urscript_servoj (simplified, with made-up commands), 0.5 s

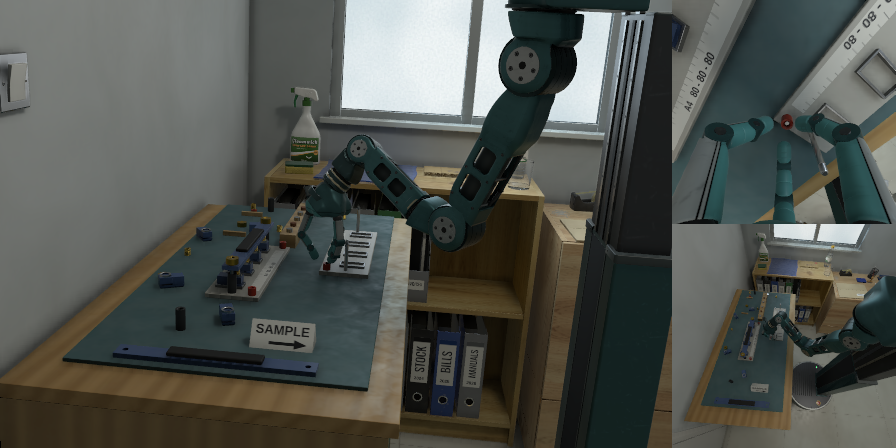R joints 35 16 106 26 -89 145, 457 -202 908, 1 0 -100, -99 -13 -1, 30, tips 0 -23 152, 21 12 152, -20 11 152. Torso joints 713. Base. Camera 269 1308 1409, 11 -96 -27, -99 -12 5
servoj([0.6047, 0.2847, 1.8419, 0.4467, -1.5601, 2.5377])
rq_move(203)
set_thumb([0.000, -0.023, 0.152])
set_index([0.021, 0.012, 0.152])
set_middle([-0.020, 0.011, 0.152])
set_torso([0.713])
set_base([0.000, 0.000, 0.0000])

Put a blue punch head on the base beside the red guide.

servoj([0.4305, 0.3946, 1.8022, 0.6106, -1.7674, 2.3317])
rq_move(169)
set_thumb([0.000, -0.033, 0.152])
set_index([0.029, 0.017, 0.153])
set_middle([-0.028, 0.016, 0.153])
set_base([0.000, 0.000, 0.0002])
